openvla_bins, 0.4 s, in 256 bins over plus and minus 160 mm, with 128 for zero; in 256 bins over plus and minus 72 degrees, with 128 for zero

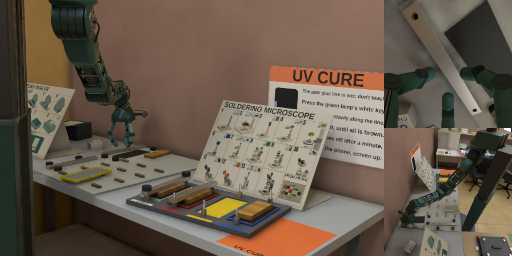R -286 62 1991, -3 99 17, -23 16 -96, 41, tips 0 -29 152, 24 14 152, -25 14 152. Base. Camera 467, 2 -98 -18

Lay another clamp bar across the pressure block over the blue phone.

128 141 130 129 129 128 71 128 128 128 128 128 128 128 128 128 128 128 128
